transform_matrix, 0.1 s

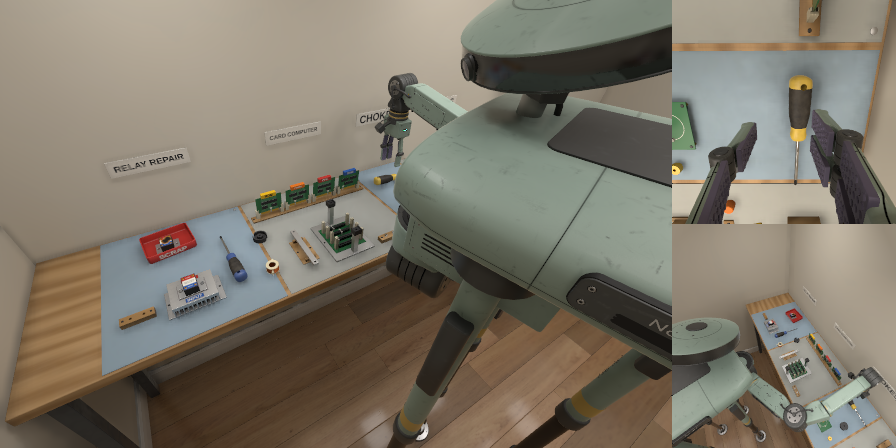R 617 -448 116, 0 0 -100, 96 -27 0, 52. Base. Camera 66 419 637, 53 -56 -64, -71 -70 3
matrix: 0.269 0.963 -0.003 0.617 0.963 -0.269 -0.003 -0.448 -0.004 -0.002 -1.000 0.116; gripper: 0.052
base: 0.000 0.000 0.000

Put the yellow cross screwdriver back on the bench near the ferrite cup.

matrix: 0.269 0.963 -0.006 0.608 0.963 -0.269 0.001 -0.446 -0.001 -0.006 -1.000 0.138
